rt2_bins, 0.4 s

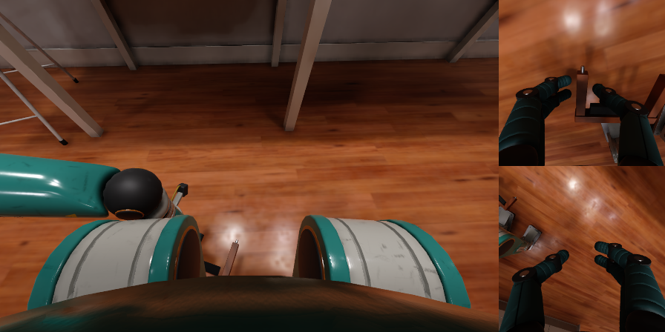R 374 -330 535, -1 0 -100, 64 -76 0, 38, tips 0 -28 145, 12 27 147, -12 27 147. L 256 165 112, -5 0 -100, -30 -95 2, 31, tips 0 25 146, 12 -23 147, -12 -23 147. Base. Head 0 57. Camera 162 0 583, 54 0 -84, 0 -100 0

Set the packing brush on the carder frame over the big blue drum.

0 128 128 128 128 128 128 178 128 128 128 128 128 128 128 128 128 128 128 128 128 128 128 217 128 121 128 128 134 128 128 133 128 128 128 128 128 128
